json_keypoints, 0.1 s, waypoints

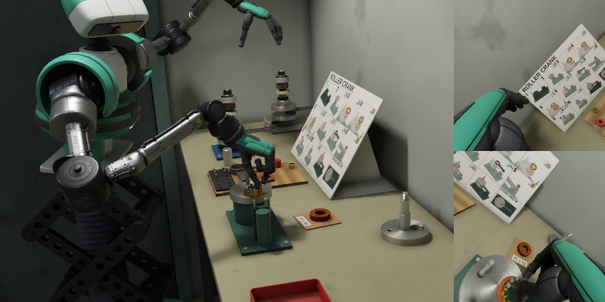R 488 -231 127, 3 1 -100, 96 27 3, 0, tips 15 37 124, 16 55 125, 6 43 68, -10 42 60, -22 40 54. L 480 294 384, 0 -1 -100, -100 1 0, 96, tips 15 12 123, 21 -106 124, 4 -106 125, -13 -107 122, -28 -104 102. Base. Camera 581 -1564 660, -12 94 -32, 99 10 -8
{"right": {"points": [484.5, -232.9, 247.4, 478.1, -234.1, 127.2, 497.4, -228.6, 127.8], "thumb": [14.7, 37.3, 124.5], "index": [16.3, 55.1, 125.3], "middle": [6.2, 43.4, 68.1], "ring": [-9.7, 41.6, 59.7], "little": [-21.6, 40.0, 54.3]}, "left": {"points": [479.5, 295.4, 504.0, 422.0, 294.9, 383.8, 538.0, 293.7, 384.3], "thumb": [15.1, 12.0, 123.1], "index": [21.1, -105.7, 124.2], "middle": [4.0, -106.2, 125.3], "ring": [-12.5, -106.9, 121.6], "little": [-28.1, -104.4, 102.2]}, "base": [0.0, 0.0, 0.000]}

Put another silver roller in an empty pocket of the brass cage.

{"right": {"points": [484.0, -233.4, 242.8, 477.7, -235.0, 122.6, 496.9, -229.5, 123.2], "thumb": [15.7, 41.7, 123.3], "index": [16.7, 50.6, 124.0], "middle": [6.2, 44.3, 67.1], "ring": [-9.9, 41.7, 59.0], "little": [-21.3, 40.0, 54.4]}, "left": {"points": [479.7, 294.4, 504.6, 421.7, 294.2, 384.7, 537.7, 294.4, 384.6]}}
